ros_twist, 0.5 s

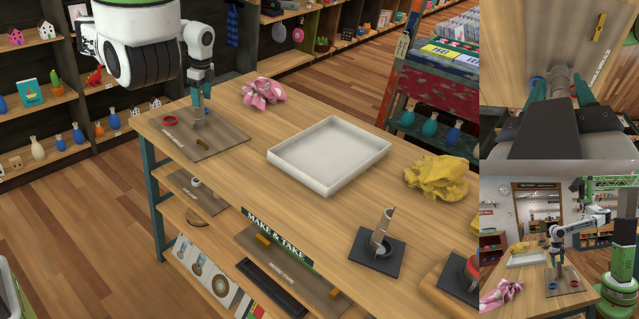R 676 394 119, 0 0 -100, -90 -44 0, 56. Base. Camera 86 -628 757, 48 63 -61, 82 -58 4

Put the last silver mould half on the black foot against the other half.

twist: {linear: {x: 0.000, y: 0.001, z: -0.002}, angular: {x: 0.00, y: 0.00, z: 0.00}}
gripper: {position: 0.032}
cmd_vel: {linear: {x: 0.000, y: 0.000}, angular: {z: 0.000}}
